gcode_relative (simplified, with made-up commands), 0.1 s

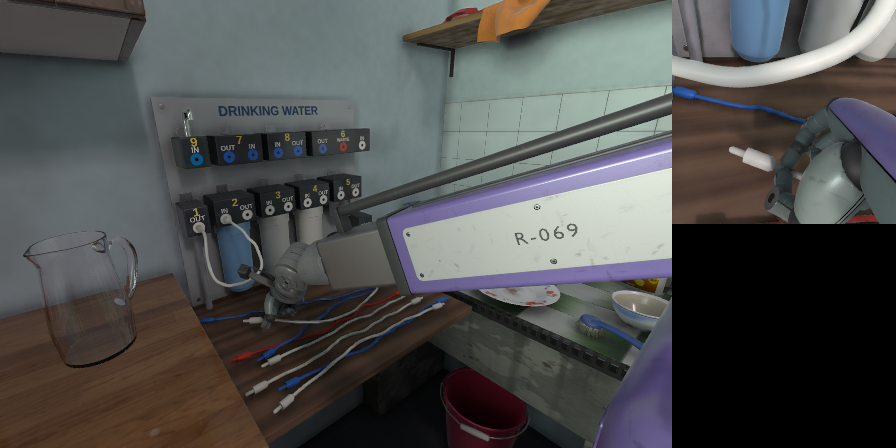R 704 151 43, 19 37 -91, 80 -60 -8, 0, tips 18 39 103, 19 55 104, 7 32 70, -8 28 65, -17 31 56. Base. Camera 128 370 462, 77 -56 -31, -60 -80 -3

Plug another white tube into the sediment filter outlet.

G91 G1 X0.2 Y-1.2 Z2.0 A0.5 B0.0 C-0.5 S0.0
